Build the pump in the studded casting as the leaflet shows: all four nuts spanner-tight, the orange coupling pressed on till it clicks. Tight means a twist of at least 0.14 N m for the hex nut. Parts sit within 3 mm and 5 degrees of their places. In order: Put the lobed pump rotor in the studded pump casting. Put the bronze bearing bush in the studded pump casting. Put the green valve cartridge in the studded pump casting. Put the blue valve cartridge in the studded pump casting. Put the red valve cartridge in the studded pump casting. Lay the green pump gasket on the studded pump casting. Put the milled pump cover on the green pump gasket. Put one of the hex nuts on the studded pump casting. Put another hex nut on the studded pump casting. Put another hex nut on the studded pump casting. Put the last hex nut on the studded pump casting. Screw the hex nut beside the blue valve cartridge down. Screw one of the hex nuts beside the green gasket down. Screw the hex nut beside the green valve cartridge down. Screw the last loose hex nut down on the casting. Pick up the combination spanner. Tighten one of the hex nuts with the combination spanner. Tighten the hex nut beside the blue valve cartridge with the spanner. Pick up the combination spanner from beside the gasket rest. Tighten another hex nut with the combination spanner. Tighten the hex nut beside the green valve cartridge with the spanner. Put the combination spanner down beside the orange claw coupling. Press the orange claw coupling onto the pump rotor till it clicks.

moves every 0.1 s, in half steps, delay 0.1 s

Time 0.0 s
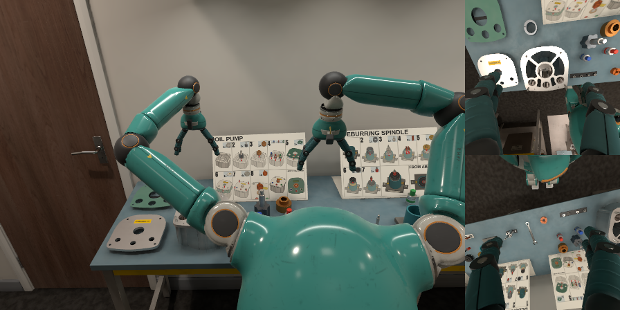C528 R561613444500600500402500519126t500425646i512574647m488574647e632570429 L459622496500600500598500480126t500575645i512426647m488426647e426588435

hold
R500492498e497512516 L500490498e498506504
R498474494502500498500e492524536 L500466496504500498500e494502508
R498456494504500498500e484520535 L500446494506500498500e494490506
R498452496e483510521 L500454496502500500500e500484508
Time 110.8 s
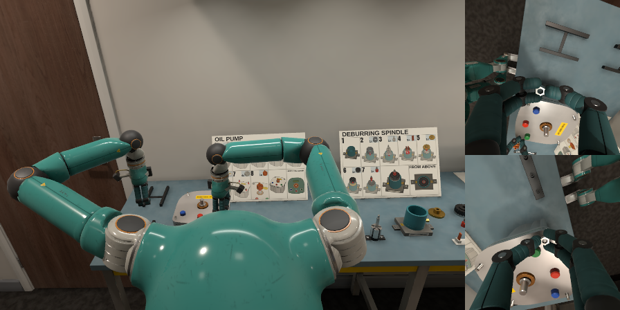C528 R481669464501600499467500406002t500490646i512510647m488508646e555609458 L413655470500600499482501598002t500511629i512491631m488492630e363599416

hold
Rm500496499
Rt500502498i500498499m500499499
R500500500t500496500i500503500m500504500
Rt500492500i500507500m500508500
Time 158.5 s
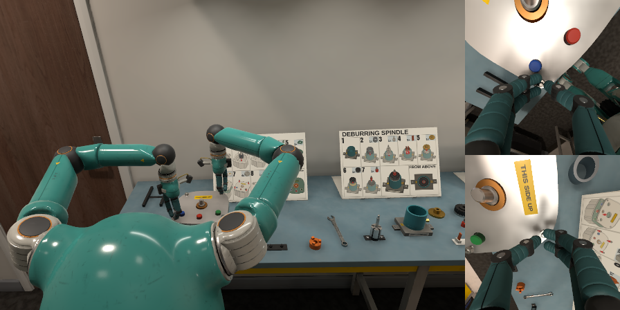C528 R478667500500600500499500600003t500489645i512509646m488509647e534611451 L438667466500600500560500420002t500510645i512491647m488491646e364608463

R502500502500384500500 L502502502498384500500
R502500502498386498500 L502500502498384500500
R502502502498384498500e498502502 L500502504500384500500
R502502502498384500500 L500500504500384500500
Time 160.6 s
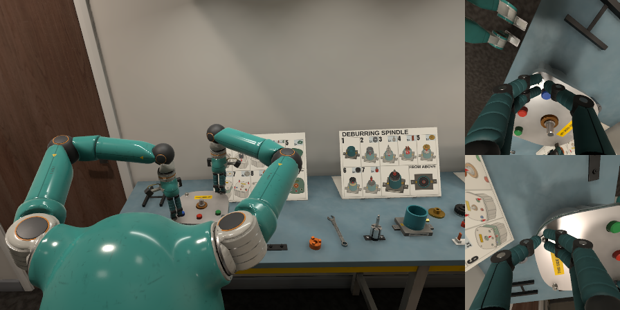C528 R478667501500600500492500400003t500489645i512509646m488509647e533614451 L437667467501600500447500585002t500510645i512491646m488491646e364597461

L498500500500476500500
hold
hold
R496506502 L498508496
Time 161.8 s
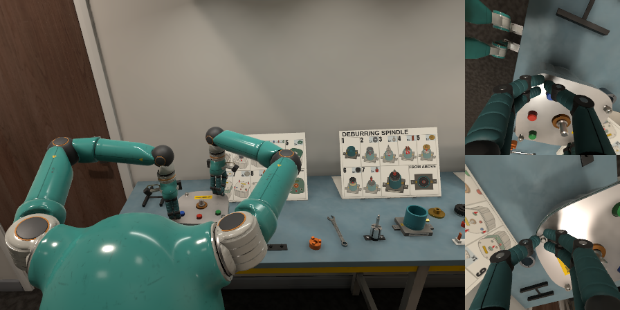C528 R477669501500600500452500412004t500488646i512509646m488509646e533615452 L437668466501600501487500599001t500511645i512495643m488491646e363599461

R502504500500608500500 L498518502500608500500i500489507
R502506498500610500500t500503499 L500518502502608500500i500488508
R502506498500608500500t500504499e504496500 L500518502502608500500i500487508
R500506498500606500500i500502501 L500518500500608502500i500486508
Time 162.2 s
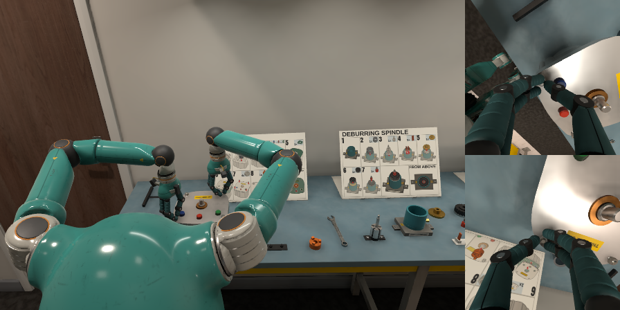C528 R477669501500600500403500474004t500487646i512508646m488509646e533615451 L438668466501600501562499578001t500511645i512495644m488491646e363601461

R498506498500608500500 L498520500500608502500i500485508
R498506498500610500500t500508497i500503501 L500520500500608500500i500484508e498518502
R494506496500608502500t500511496 L498520498500608500500i500483507e498516502
R491506491498608502500t500514495 L498522498500608500500i500483507e498520504
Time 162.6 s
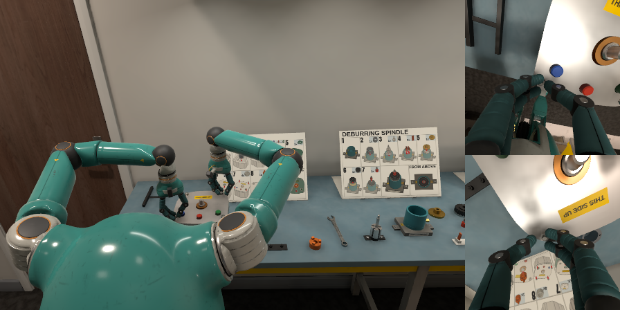C528 R478669502501600502414500551014t500481649i512514647m488510647e534614451 L438667466500600501600500510001t500511645i512494646m488491646e364603462

R485508485496610502500t500516494i500495500 L496522498500608500500i500482507e498524504
R477508483498610504500t500516494i500494500 L494520498498610500500i500488504e496522504
R467506482498610506500t500515493i500495500 L494512500500610498500i500497501e496516502
R459506485498608506500 L494514502500608498500i500501500
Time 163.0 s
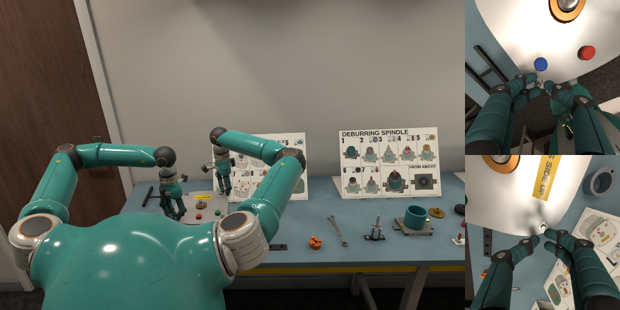C528 R482669501503600502477499597003t500489646i512509646m488510647e535613450 L438668465499600500576501435006t500511645i512483650m488491646e363606463

R456504493500608506500t500504498e486496507 L496514504500608498500i500503499
R480506499500608504500t500494503e492494504 L496512504498608498500i500504499m500498501
R488508501502608504500t500494503i500494499e494498504 L498512500498610500500i500504499m500498501
R488508503500608502500t500494503e492500504 L500510502500608500500i500503500
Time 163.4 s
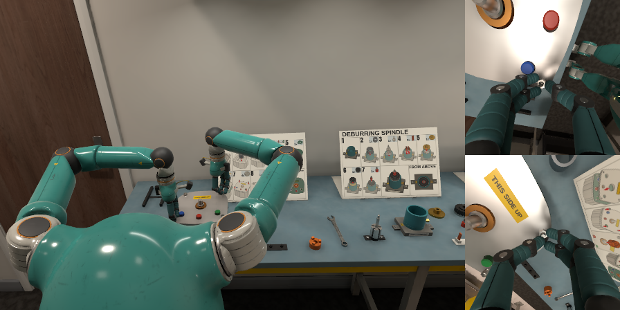C528 R477669500500600501554499584000t500494643i512513648m488510647e534612451 L437669465500600501506501400005t500512646i512488647m488491646e362608463

R494506504500608502500t500495503i500495499e496500502 L498508502500610500500t500499500i500501500
R498506506500608502500t500497502 L498508504500610500500i500501500
R500506504500608500500 L498508504500608502500
R500508506500608500500i500496498e496496502 L498508504500608502500t500498499i500501500
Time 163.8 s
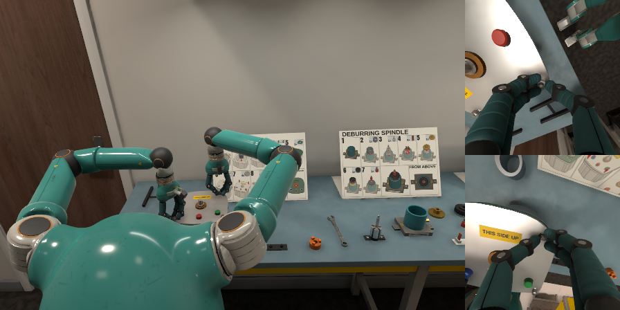C528 R476669500500600500598500519005t500488646i512510648m488510647e533611451 L436669465501600501432501427004t500512646i512490647m488491646e361610463

R502506506500600500500e498492500 L498506504500602500500t500497499
R504500506500564500500t500501500 L498500502500564500500
R504492504500518500500t500501499i500496498 L500492502500516502500
R502488500500458498500t500502499 L502488502500456502500
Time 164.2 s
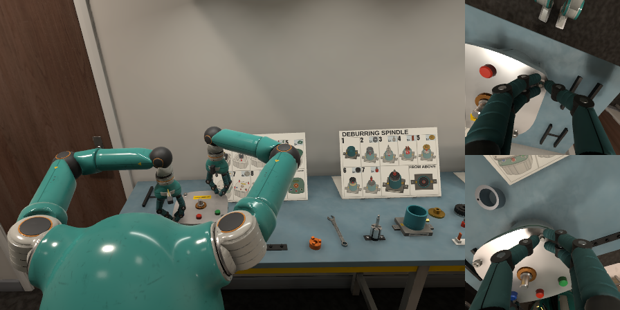C528 R476668501500600500593500463005t500487647i512508646m488510647e532610452 L436669465501600500403501475004t500511646i512489647m488490647e361612463

R500490498500408498500t500503498i500501500 L502490498500410500500t500498499i500502499e502480498
R498496496498388500500i500502501 L500496496498390500500t500501500m500501500
R500500496498386500500i500503501 L500500498498384500500i500500499
R502502498498384500500e502502498 L502502500498384500500
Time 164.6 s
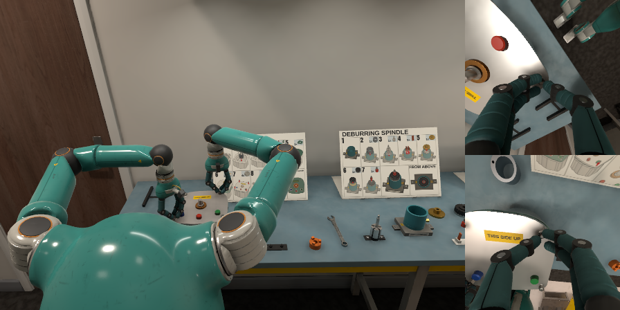C528 R476666500500600500596500528002t500489645i512508646m488510647e532610452 L436667465500600500439500421002t500510645i512491646m488490647e362609463

R502502498498384500500 L504502500498386500500i500499500
R502500498500384500500t500500501 L504500500498384500500
R502504498500386500500 L502502500498384500500
R502502500498386500500e502502500 L502502500500384500500e504484498
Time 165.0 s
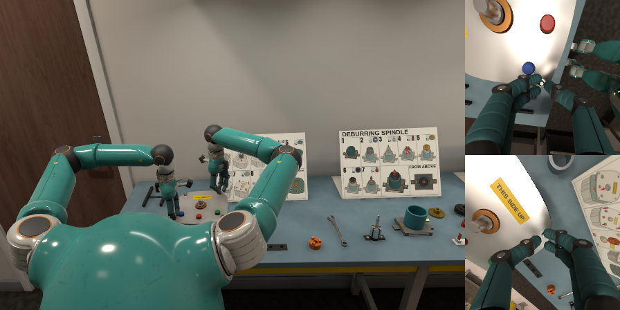C528 R476666500500600501540499592003t500490645i512509646m488510647e533611451 L437667465501600500522500402003t500511645i512491646m488491647e362607462

R504502500498384498500 L502502500500386500500
R504502500498384500500 L502500502498384500500
R502502500498384500500 L502500502498384500500
R502502502498384500500e500500500 L502502502498384500500e504484496
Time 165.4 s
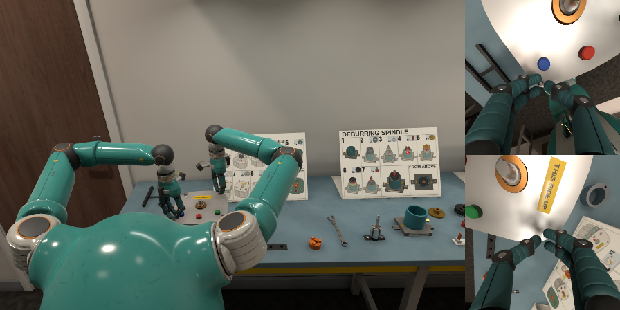C528 R477666500500600500456500590003t500490646i512510646m488510647e534612451 L437667466501600500589500454003t500511645i512490646m488491647e363604462

R502502502500384500500 L502502502498384500500
R502500502500384500500 L500500504498384500500
R502502502498384498500 L498502504498386502500
R500500504498384498500e496500502 L498500504500384502500
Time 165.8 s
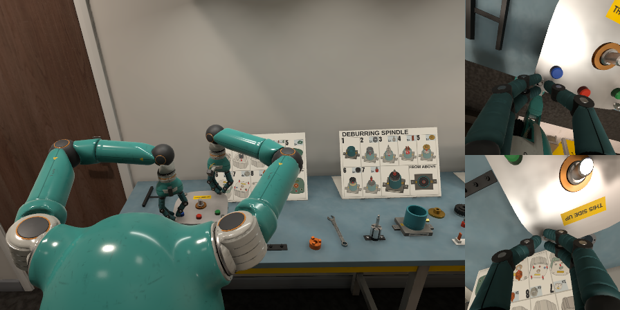C528 R478667500500600500403500523003t500490646i512510646m488510647e534613451 L438667466501600500592500538003t500511645i512490646m488491647e363601462

R498502504498384500500 L498500502500384500500
R498500502500384500500 L498502500498384500500e500480494
R498500502500384500500 L498502500498384500500
R500500502498386500500 L498500502500386500500
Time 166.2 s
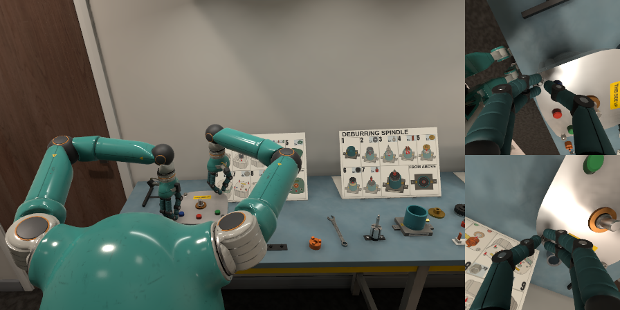C528 R477666501500600501420500440003t500490646i512510646m488510647e533614452 L437667466500600500530500595003t500511645i512490646m488491647e364598461

R498504502498386498500 L496502500498384500500
R498502502500384500500e498498502 L498500500498384500500
R496500500500392500500 L498500498498394500500
R498500500500432500500 L498500498500432500500
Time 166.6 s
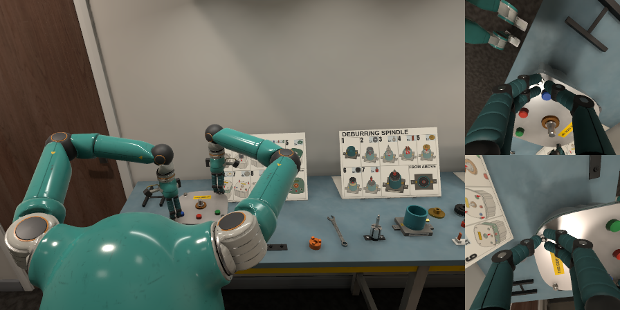C528 R477667501500600500493500400003t500490646i512510646m488510647e532614452 L437667466500600500447500585003t500511645i512490646m488491647e364594460

L498500500
hold
R500500500500500500500
hold
hold
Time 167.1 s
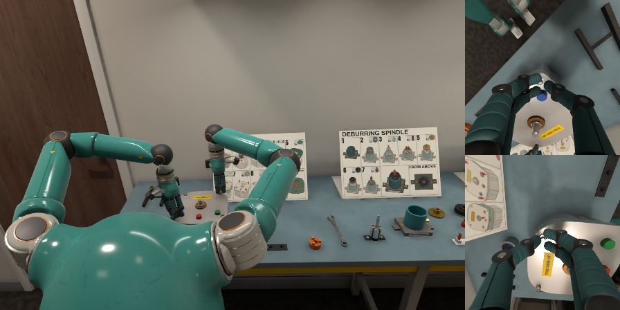C528 R476667501500600500513500401003t500490646i512510646m488510647e532615452 L436667466501600500431500573003t500511645i512490646m488491647e364593459

R498506502 L500506500
R496512504 L500512500
R496516504 L500516500
R498512502500508500500 L500512500500506500500
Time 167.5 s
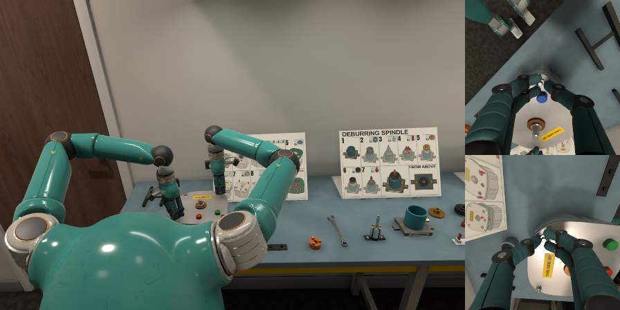C528 R476668502500600500513500401003t500490646i512510646m488510647e532615452 L436668466500600500431500573003t500511645i512490646m488491647e364593459

R500510500500544500500 L500510500500544500500
R502508500500584500500t500500499 L502508502500584500500e502512504
R502508500500604500500 L502508502500604500500m500499500e502512504
R504506498500608500500m500499499 L502508502502608500500i500502501
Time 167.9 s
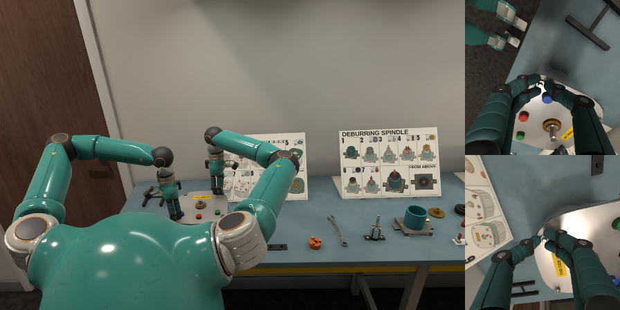C528 R476669502500600500471500404004t500489646i512509646m488510647e532616452 L437669466501600500467500594003t500511645i512489646m488491647e364595460

R502506498500608500500e504496498 L502508500502608500500t500500501
R502506500500608500500 L502508500500608500500
R502506498500608500500i500501501m500498500 L502508500500608500500i500502500
R502504498502606500500t500502500 L502508500502608500500
